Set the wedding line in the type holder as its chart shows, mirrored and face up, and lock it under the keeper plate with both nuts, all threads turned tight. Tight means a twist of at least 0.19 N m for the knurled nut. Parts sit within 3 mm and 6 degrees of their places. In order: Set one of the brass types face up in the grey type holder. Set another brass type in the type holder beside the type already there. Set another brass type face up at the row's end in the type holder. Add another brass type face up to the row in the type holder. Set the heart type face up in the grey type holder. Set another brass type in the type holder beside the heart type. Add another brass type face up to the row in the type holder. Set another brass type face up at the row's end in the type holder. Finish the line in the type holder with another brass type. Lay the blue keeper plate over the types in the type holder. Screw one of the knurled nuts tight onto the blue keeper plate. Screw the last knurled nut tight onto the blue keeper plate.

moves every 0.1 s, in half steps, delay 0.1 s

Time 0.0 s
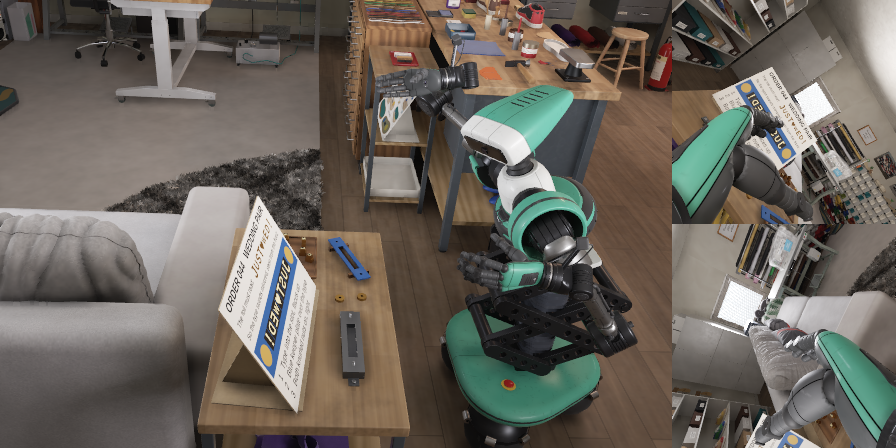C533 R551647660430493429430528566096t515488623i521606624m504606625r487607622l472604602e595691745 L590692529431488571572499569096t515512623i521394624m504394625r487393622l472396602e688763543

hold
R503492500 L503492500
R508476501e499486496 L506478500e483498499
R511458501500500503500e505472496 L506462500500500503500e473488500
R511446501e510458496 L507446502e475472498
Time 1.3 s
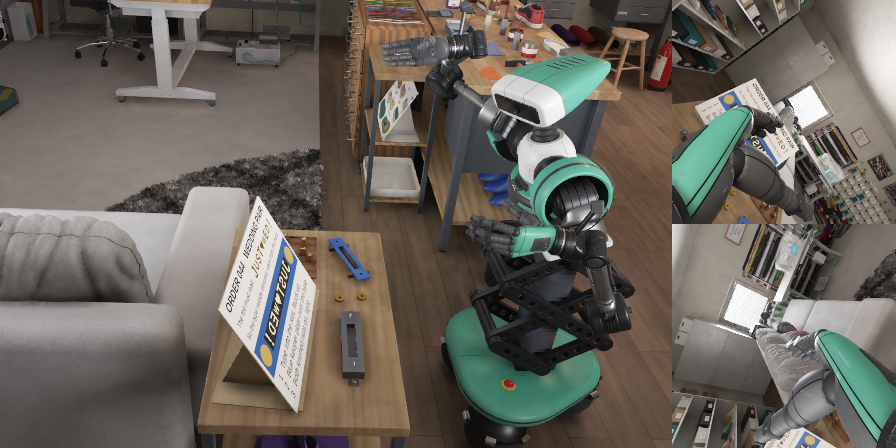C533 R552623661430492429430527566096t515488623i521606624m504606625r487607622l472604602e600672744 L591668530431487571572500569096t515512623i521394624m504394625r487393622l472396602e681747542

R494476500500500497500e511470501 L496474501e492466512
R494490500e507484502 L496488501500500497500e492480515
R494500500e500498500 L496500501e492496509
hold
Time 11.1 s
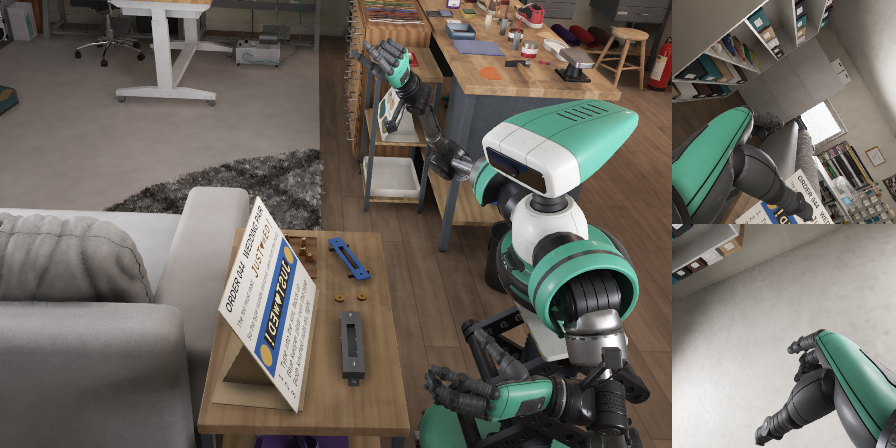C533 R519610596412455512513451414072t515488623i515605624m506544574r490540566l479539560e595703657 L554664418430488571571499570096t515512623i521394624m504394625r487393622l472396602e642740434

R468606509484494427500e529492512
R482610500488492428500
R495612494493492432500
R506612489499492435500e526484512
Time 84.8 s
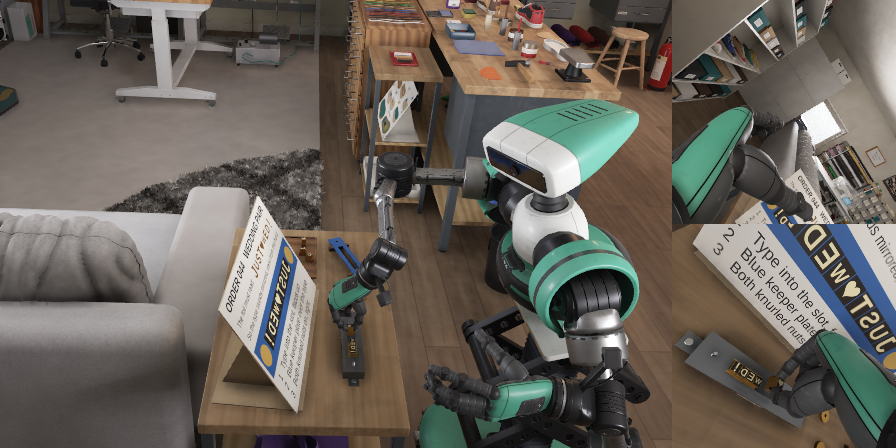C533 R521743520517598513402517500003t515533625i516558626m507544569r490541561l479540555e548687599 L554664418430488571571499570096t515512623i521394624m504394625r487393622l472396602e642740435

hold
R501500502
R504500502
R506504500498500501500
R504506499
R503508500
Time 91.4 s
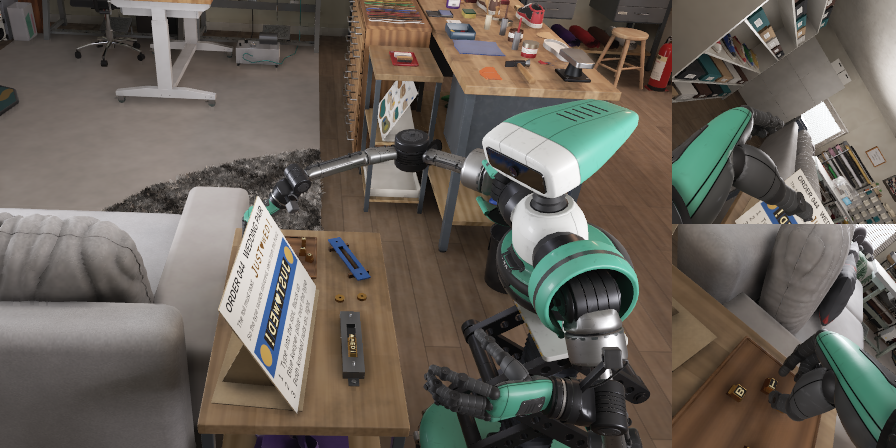C533 R461745600500600499401500489011t515529625i515565625m506544574r490540566l479539559e563688636 L554664418430488571571499570096t515512623i521394624m504394625r487393622l472396602e642740434

R497522500e493500492
R498524501
R500516500
R502510499t500504499i500498500
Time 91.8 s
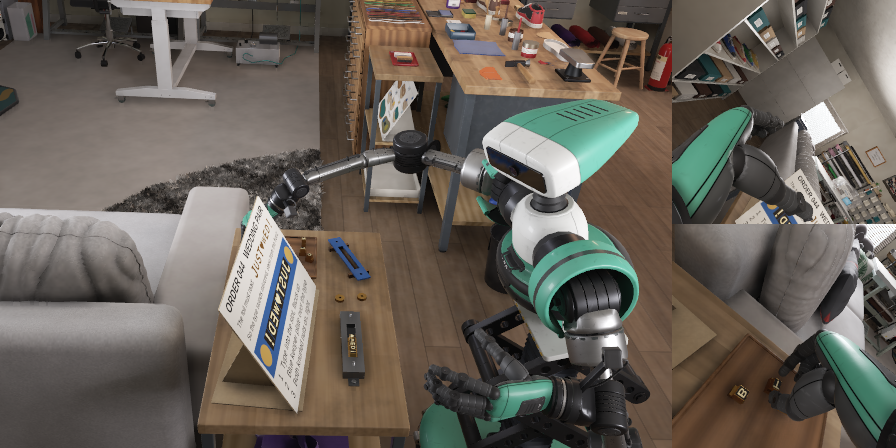C533 R460749600500600499401500490011t515529625i515565625m506544574r490540566l479539559e562688635 L554664418430488570571499570096t515512623i521394624m504394625r487393622l472396602e642740435

Rt500507499i500496500
Rt500506500
Rt500504500i500496500
Rt500503500i501496500
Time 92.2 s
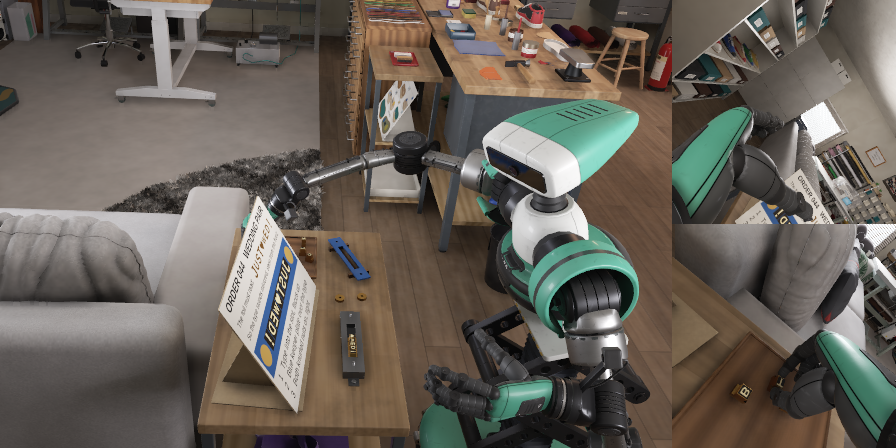C533 R460750600500600499401500490004t515534624i515562625m506544574r490540566l479539559e562689635 L554664418430488571571499570096t515512623i521394624m504394625r487393622l472396602e642740435

Rt500501500i500499500
Rt500504499i500497499m500500499r500500499l500500499
R501500502m500500497r500500497l500500498
Rt501506499i501495499l500500497
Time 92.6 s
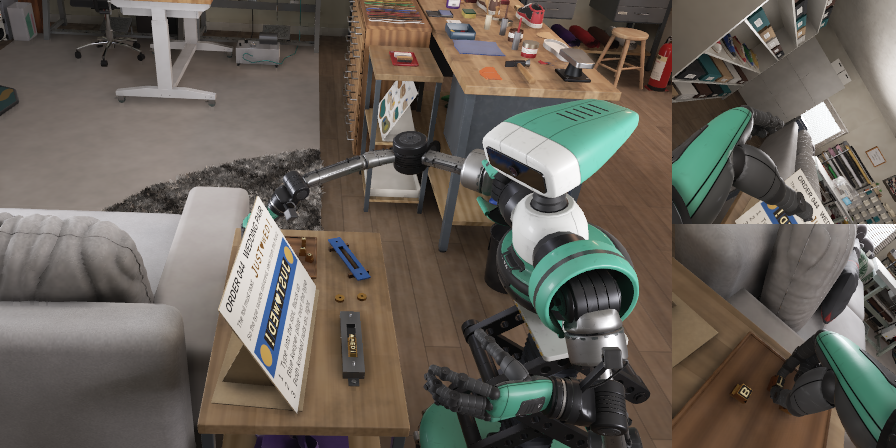C533 R460750600500600499401500490003t515535625i515561626m506544574r490540566l479539559e562689635 L554664418430488571571499570096t515512623i521394624m504394625r487393622l472396602e642740435

R500494500m500500497r500500497
R500488500m500500497r500501498l501501498
R500472500t500505498m500500497r500501498
R500460500
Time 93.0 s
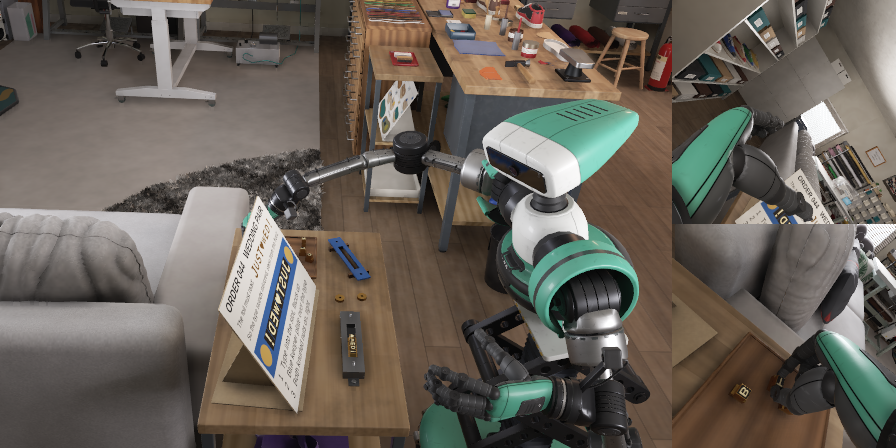C533 R461749600500600499401500490002t515536625i516561626m506544570r490540562l479539556e562688635 L554664418430488571571499570096t515512623i521394624m504394625r487393622l472396602e642740435

R503458500
R510468502502494499500
R527480503502480499500
R548490500500464497500
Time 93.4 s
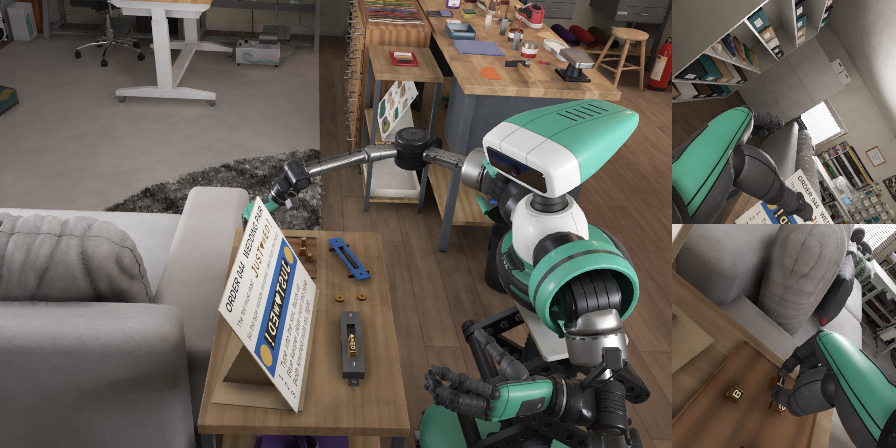C533 R461742600500600500401500488002t515536624i516561626m506544568r490541561l479540556e563686636 L554664418430488571571499570096t515512623i521394624m504394625r487393622l472396602e642740435

R574496499502446496500
R591498495503430497500
R597498487503420497500
R595498478505416496500e532500528
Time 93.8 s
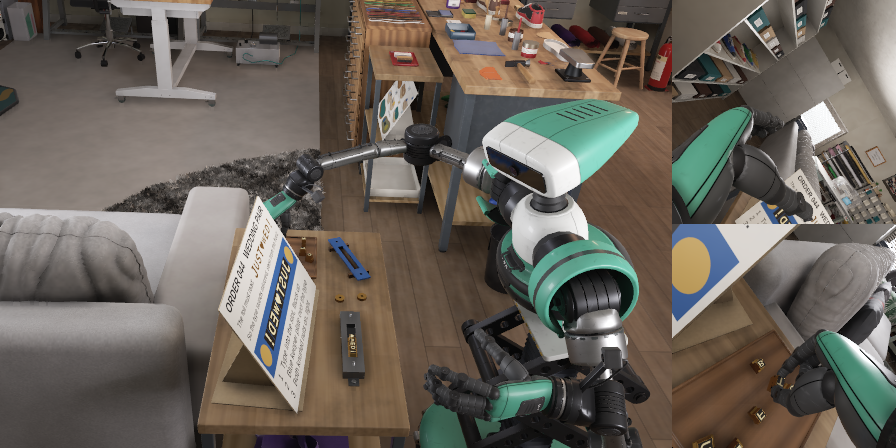C533 R476741600501600502412502453002t515536624i516561626m506544568r490541561l479540556e572687645 L554664418430488571571499570096t515512623i521394624m504394625r487393622l472396602e642740435

R593500469505416496500e520498517
R586498462503416497500
R582500454503416497500
R576498447504416499500t501504499r500500499l500500499
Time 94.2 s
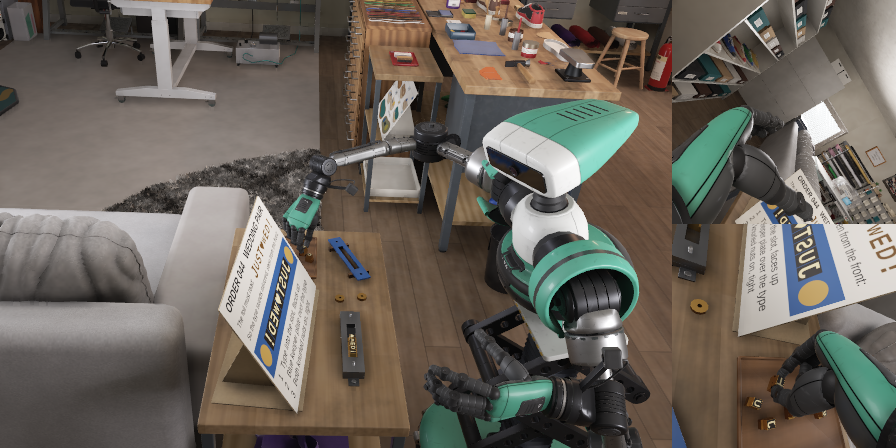C533 R495741593500600507454506411002t515536624i516561626m506544568r490541561l479540556e578687650 L554664418430488571571499570096t515512623i521394624m504394625r487393622l472396602e642740435

R571500438506416500500
R567500431506416500500e468500472
R560498420503416500500e459498462
R555498414504418502500e448500450
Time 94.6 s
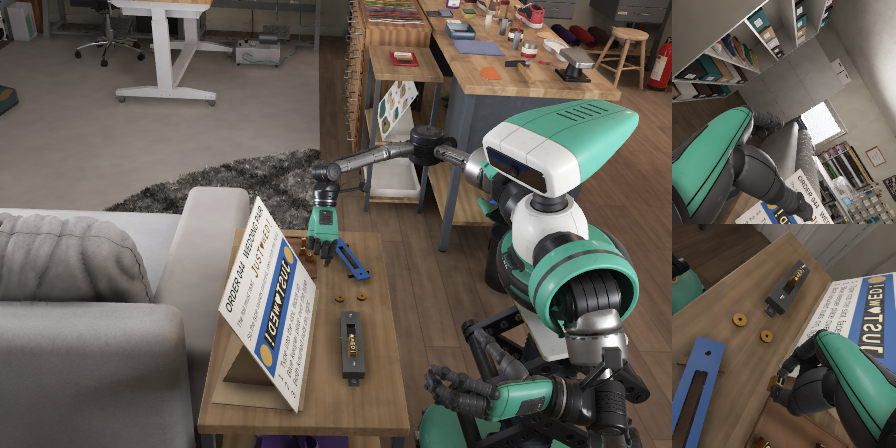C533 R509741581493599509513510401002t515536624i516561626m506544568r490541561l479540555e574688647 L554664418430488571571499570096t515512623i521394624m504394625r487393622l472396602e642740435

R549500407504418502500e442504437
R543500401503418503500e438504424
R535496392501418504500e438502408
R531498387501418504500e440500395
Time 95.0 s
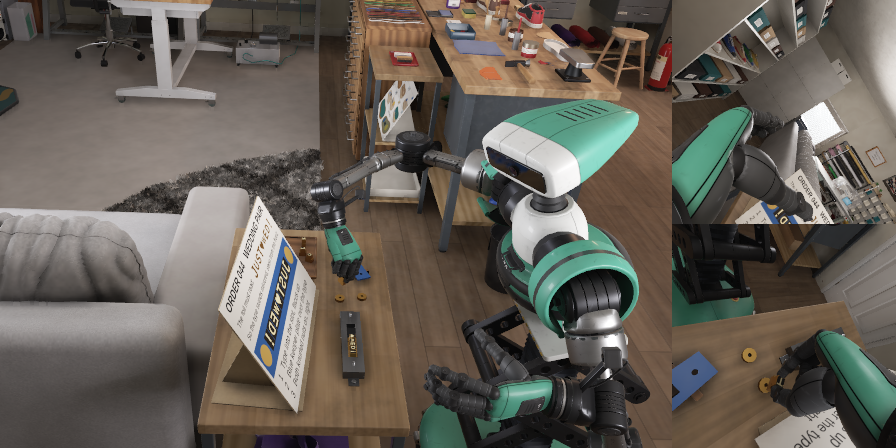C533 R519740561486599506567514427002t515535624i516561626m506544568r490541560l479540555e562689634 L554664418430488570571499570096t515512623i521394624m504394625r487393622l472396602e642740435

R525498380500420503500e446498377
R519500379498424504500e455498369
R513504393498436504500e471498382
R510510417498452504500
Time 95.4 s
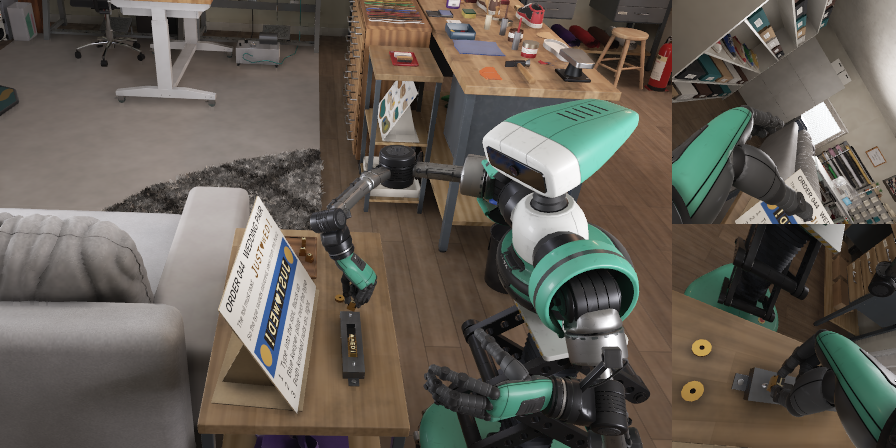C533 R524740536482598496596516476002t515535624i516561626m506544568r490541560l479540555e550688609 L554664418430488570571499570096t515512623i521394624m504394625r487393622l472396602e642740435

R505510451500470503500
R503508479498486501500
R500504494
hold
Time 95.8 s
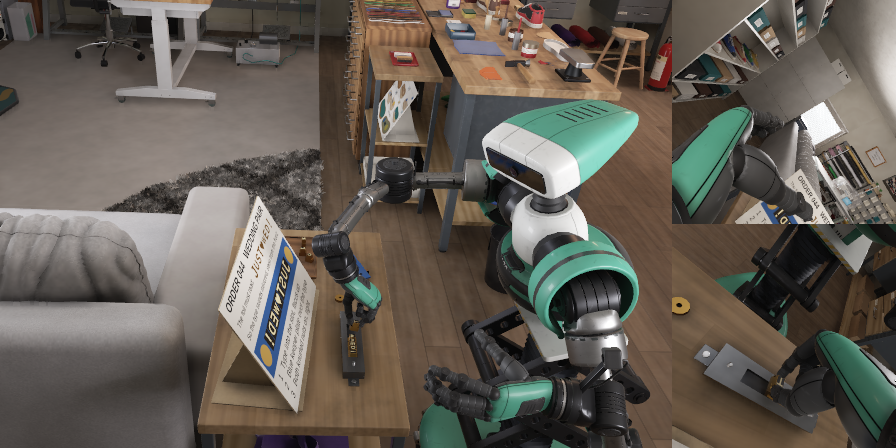C533 R525742523483598492598518501002t515535624i516561626m506544568r490541560l479540555e548689595 L554664418430488571571499570096t515512623i521394624m504394625r487393622l472396602e642740434

hold
hold
R498500501
R495502504500500494500
R494506502499500493500
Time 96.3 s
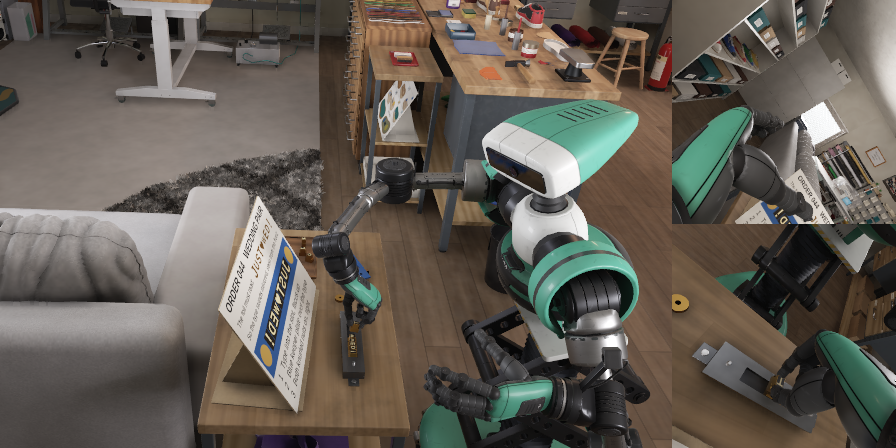C533 R524743523482598491598518501002t515535624i516561626m506544568r490541560l479540555e548689595 L554664418430488571571499570096t515512623i521394624m504394625r487393622l472396602e642740434

R497508500
R499508498
R499508498
R499508498
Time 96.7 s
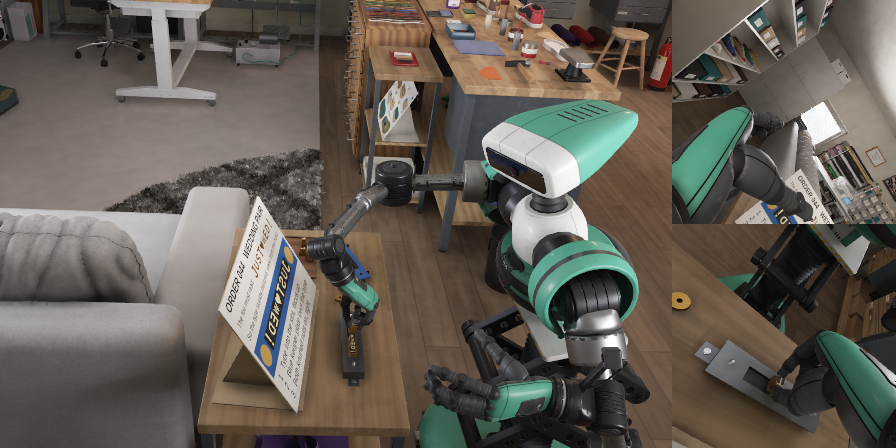C533 R524744523486599491599515500002t515535624i516561626m506544568r490541560l479540555e548691594 L554664418430488571571499570096t515512623i521394624m504394625r487393622l472396602e642740434

R500508500
R500508500
R501506502
hold
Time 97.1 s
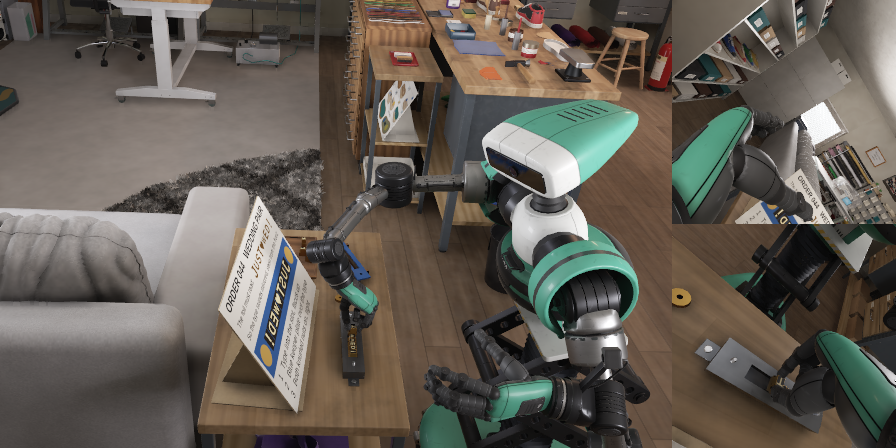C533 R523746523486599491599515500002t515535624i516561626m506544568r490541560l479540555e548692594 L554664418430488571571499570096t515512623i521394624m504394625r487393622l472396602e642740434

R501500502502500499500
R500500500500500494500
R499502498501500489500
R496504498500500484500
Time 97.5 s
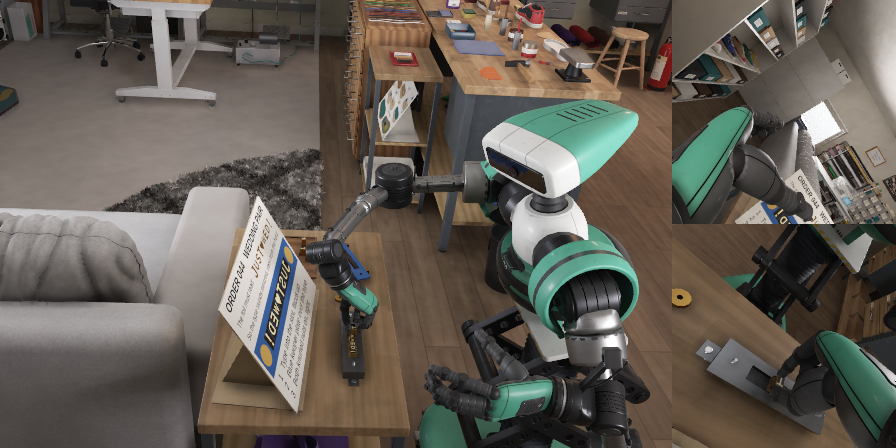C533 R524747523487599491599513501002t515535624i516561626m506544568r490541560l479540555e548692593 L554664418430488571571499570096t515512623i521394624m504394625r487393622l472396602e642740434

R493506498501500483500
R493506495501500486500
R496506493501500489500
R498504491503500492500
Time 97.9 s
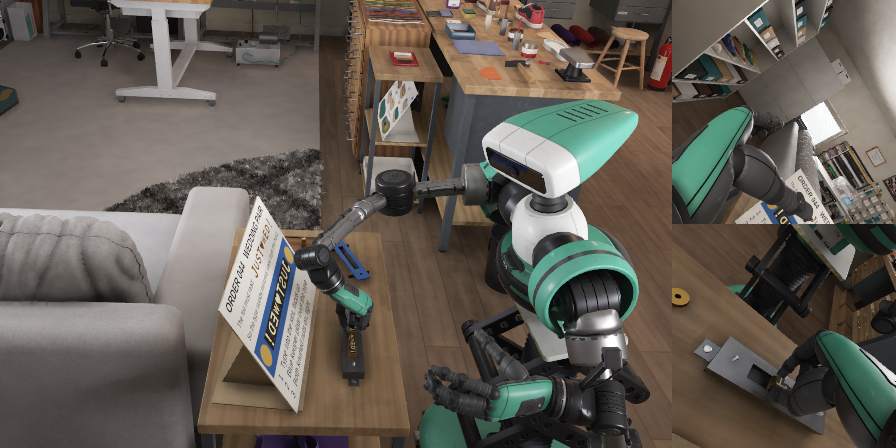C533 R523748523499600491600501501002t515535624i516561626m506544568r490541560l479540555e548694588 L554664418430488570571499570096t515512623i521394624m504394625r487393622l472396602e642740434

R499504493509500495500
R500502494511502498500
R500500497508500501500
hold
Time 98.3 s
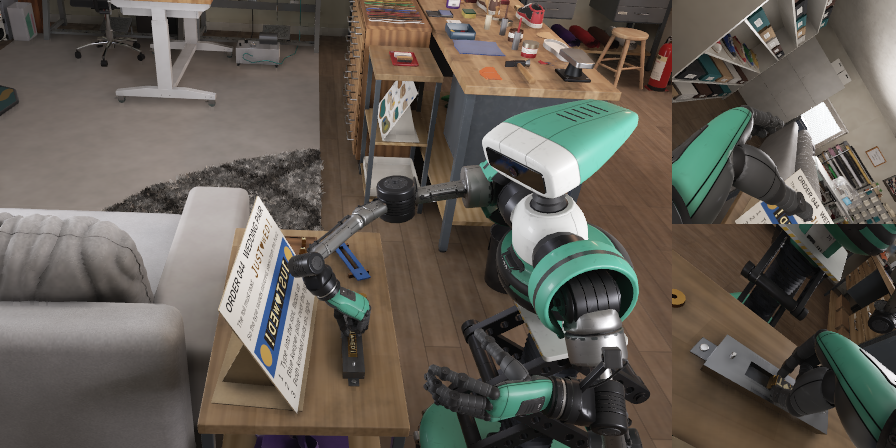C533 R523749522503600496600497500002t516535624i516561626m506544568r490541560l479540555e549695581 L554664418430488570571499570096t515512623i521394624m504394625r487393622l472396602e642740434

hold
Rt500503499i500497499
Rt500501500i500499500
Rt500499500i500501500
Rt500498500i500502500
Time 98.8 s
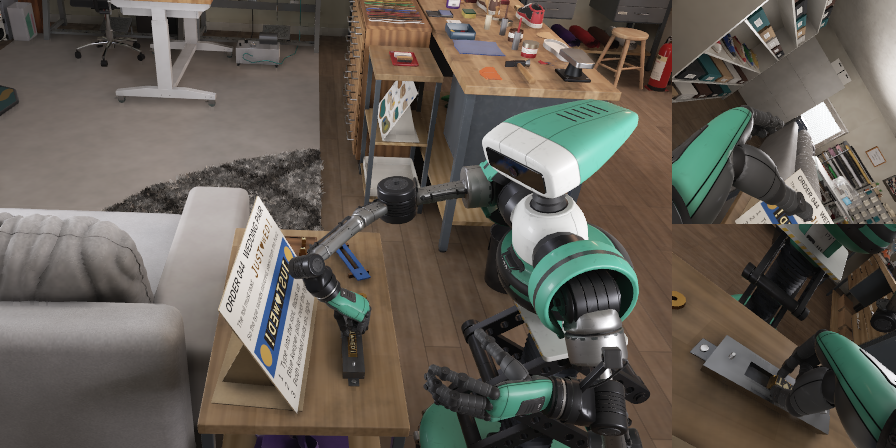C533 R523749521503600498600497500002t516535624i516561626m506544568r490541560l479540555e549695581 L554664418430488571571499570096t515512623i521394624m504394625r487393622l472396602e642740434

Rt500498500i500502500
Rt500497500i500503500
Rt500496500m500500501r500500501l500500501
Ri499502500m500500502r500500502l500500502
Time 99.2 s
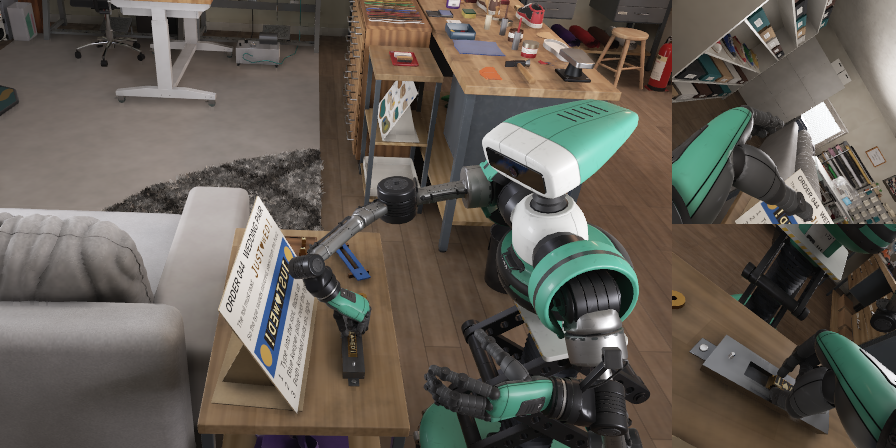C533 R523749521503600498600497500006t516533625i516563626m506544568r490541560l479540555e549695581 L554664418430488570571499570096t515512623i521394624m504394625r487393622l472396602e642740434

Rt499498500
Rm500500502r500500502l500500502
R500498500m500500502r500500502l500500502
R500494500m500500502r500500502
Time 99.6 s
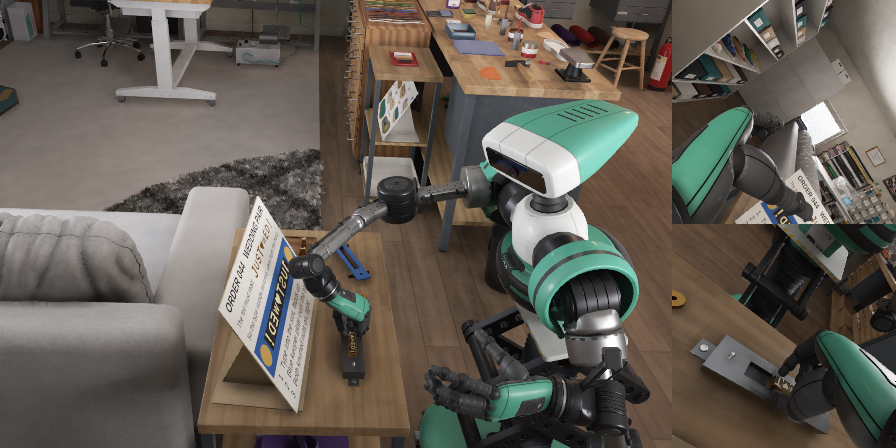C533 R523749521503600498600497500010t515529625i515565626m506544571r490541563l478540557e549695581 L554664418430488571571499570096t515512623i521394624m504394625r487393622l472396602e642740434

R501488502m500500502r500500502
R501480504500502500500m500500502e498486510
R499476517497508500500m500500502r500499501l501499501e495484531
R499480541494516500500
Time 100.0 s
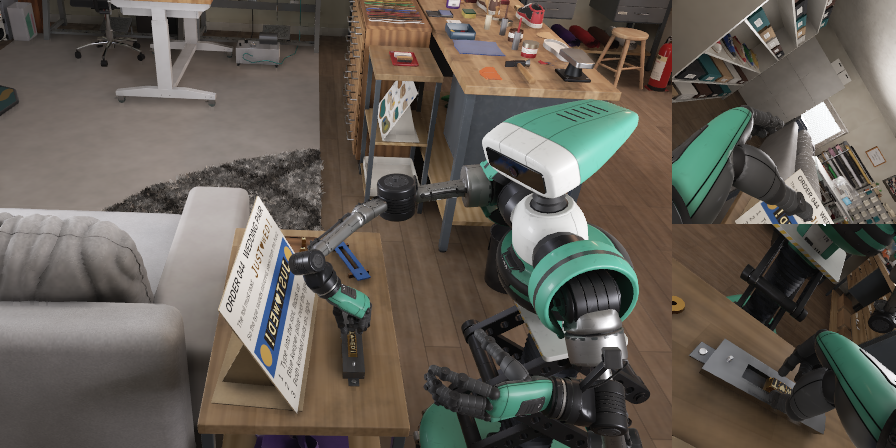C533 R523746522503600498600497499010t515529625i515565626m506544573r490541565l478540558e548693581 L554664418430488571571499570096t515512623i521394624m504394625r487393622l472396602e642740434

R496488568490526501500r500500501
R492494597487536503500
R484498615486546505500e527506655
R476498622484550503500e543504649
